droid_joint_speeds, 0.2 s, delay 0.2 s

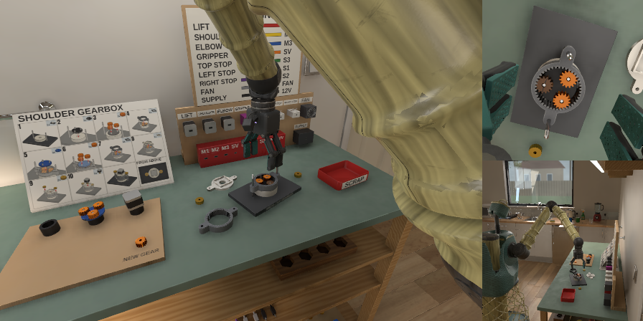R joints 140 15 -89 125 -127 54 -151, 171 -731 950, 1 1 -100, 41 -91 0, 92. Torso joints 526. Camera 365 -162 1263, -20 -86 -47, -97 24 -3

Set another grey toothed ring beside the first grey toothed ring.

[0.00, 0.02, 0.01, 0.02, 0.02, -0.04, -0.03, 0.18, 0.000]
